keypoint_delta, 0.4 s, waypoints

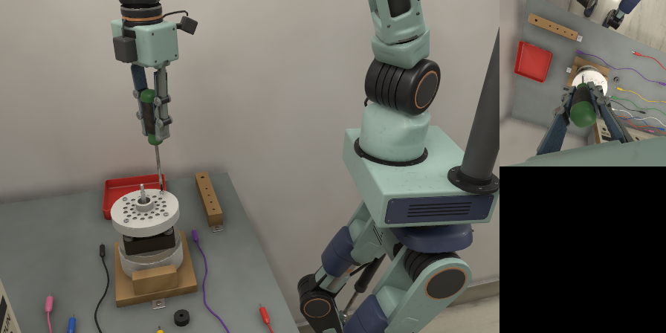R -170 344 730, 0 100 -1, 77 0 -64, 26. Base. Camera 642, 0 51 86, 100 0 0

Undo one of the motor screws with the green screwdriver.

R499507500519500481483500519 B500500500
